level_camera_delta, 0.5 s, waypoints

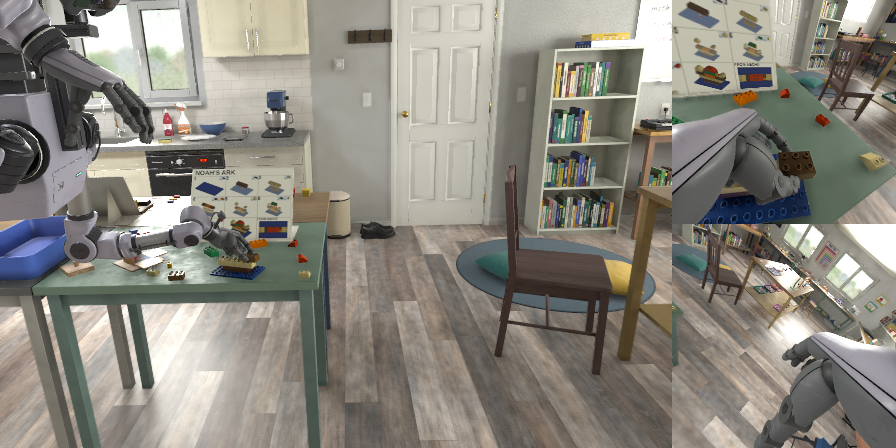R -370 103 802, 0 100 0, 99 0 17, 96, tips 15 -12 123, 26 105 124, 5 106 125, -16 106 122, -40 102 103. L -315 608 1530, 61 76 -20, -17 -13 -98, 16, tips 15 -24 124, 22 -65 125, 5 -45 63, -12 -43 56, -28 -40 51. Base. Camera 668, -1 31 95, 100 3 0

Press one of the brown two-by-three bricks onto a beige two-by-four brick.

R500500500 L498510498499498500485t502474492i498524491m500500501r500500501l500500500 B500500500
